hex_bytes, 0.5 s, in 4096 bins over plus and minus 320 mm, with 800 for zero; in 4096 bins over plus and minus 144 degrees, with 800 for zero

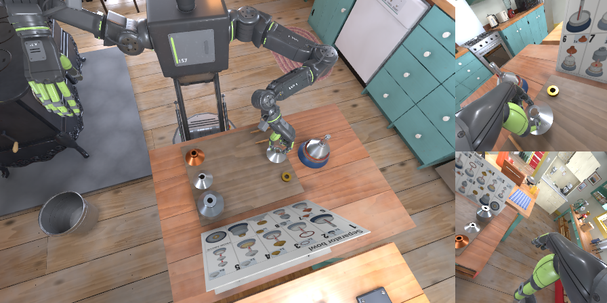R -389 445 387, 0 100 0, 19 0 -98, 96, tips 15 -12 123, 21 106 124, 4 106 125, -13 107 122, -28 104 102. L 210 747 377, -7 96 -27, -96 0 27, 17, tips 15 -23 124, 15 -66 125, 7 -44 65, -10 -42 59, -22 -41 53. Base. Camera 827, 1 90 44, 100 -1 0

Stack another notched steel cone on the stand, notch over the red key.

8047FC7FE80080080000080080080080080080080080080080080080080080080082075166C7878039A0FA28017F47FF80380B800800801809801801807804800808800800800
